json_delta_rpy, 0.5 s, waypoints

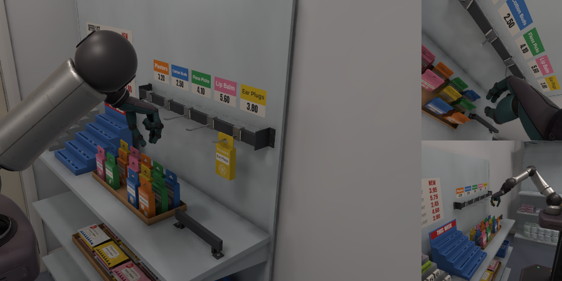R 515 126 232, 6 -26 -96, 100 0 6, 14, tips 15 32 124, 24 61 125, 7 62 125, -10 40 66, -22 39 59. Base. Camera -1 -759 642, 60 71 -37, 77 -64 1

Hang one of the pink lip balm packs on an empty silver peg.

{"arm": {"position": {"x": 1.4, "y": 121.4, "z": -66.3}, "rotation": {"roll": 0.6, "pitch": 0.8, "yaw": 0.7}, "thumb": {"thumb_x": 0.1, "thumb_y": -0.2, "thumb_z": 0.0}, "index": {"index_x": 0.0, "index_y": 0.1, "index_z": 0.0}, "middle": {"middle_x": -0.8, "middle_y": 0.5, "middle_z": 0.7}, "ring": {"ring_x": -0.1, "ring_y": 0.0, "ring_z": 0.2}, "little": {"little_x": 0.1, "little_y": 0.6, "little_z": -0.1}}, "base": {"forward": -0.1, "left": 0.0, "turn_left": 0.0}}
